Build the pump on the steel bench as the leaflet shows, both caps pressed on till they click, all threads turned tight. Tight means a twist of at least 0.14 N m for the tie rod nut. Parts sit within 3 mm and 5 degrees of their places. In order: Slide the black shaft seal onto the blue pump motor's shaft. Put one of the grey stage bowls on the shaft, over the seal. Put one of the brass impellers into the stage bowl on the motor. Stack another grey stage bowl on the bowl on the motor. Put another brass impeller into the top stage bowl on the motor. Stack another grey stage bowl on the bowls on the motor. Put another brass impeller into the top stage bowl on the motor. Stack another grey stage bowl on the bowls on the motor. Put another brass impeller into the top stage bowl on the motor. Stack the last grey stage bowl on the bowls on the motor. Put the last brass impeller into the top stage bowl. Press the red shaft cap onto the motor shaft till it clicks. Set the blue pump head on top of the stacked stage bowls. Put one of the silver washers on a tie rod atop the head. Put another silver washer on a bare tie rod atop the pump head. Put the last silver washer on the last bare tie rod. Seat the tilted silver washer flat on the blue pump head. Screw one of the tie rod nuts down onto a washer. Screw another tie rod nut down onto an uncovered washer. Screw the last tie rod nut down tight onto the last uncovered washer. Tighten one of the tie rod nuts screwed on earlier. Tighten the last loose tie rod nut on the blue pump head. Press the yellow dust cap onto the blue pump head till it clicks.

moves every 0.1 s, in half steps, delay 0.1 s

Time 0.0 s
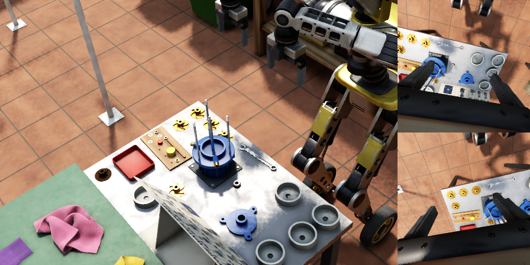C546 R507769620500600500562500422110e535717686 L544760553500600500562500422110e609718523

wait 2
R496498504498504500500
R492496508494510500500
R485492511490518497500
R479490515486524495500e509512525
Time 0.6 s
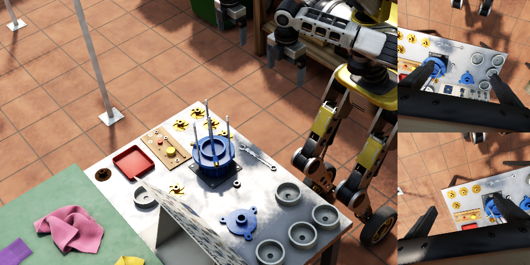C546 R506769621500600497558498419110e535718688 L545760553500600500562500422110e609718523

R475488521482530495500e512514531
R471486524478536495500e512524539
R466486526473540490500e512532543
R462490530471544486500e512538543
